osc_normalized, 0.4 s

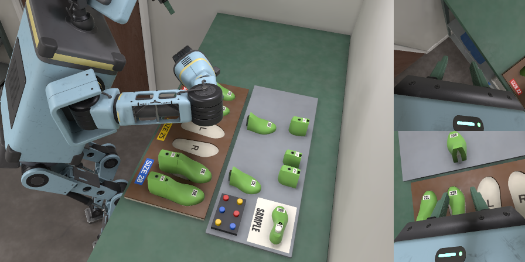R 523 -168 87, 46 -36 -82, -62 -79 0, 51. L 520 347 189, 42 0 -91, 0 -100 0, 53. Base. Camera 50 -1114 1099, 25 62 -74, 92 -38 0

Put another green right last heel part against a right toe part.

[0.243, -0.518, 0.029, 0.028, 0.031, -0.005, 0.08, 0.000, 0.000, 0.000, 0.000, 0.000, 0.000, 0.04, 0.000, 0.000, 0.000]
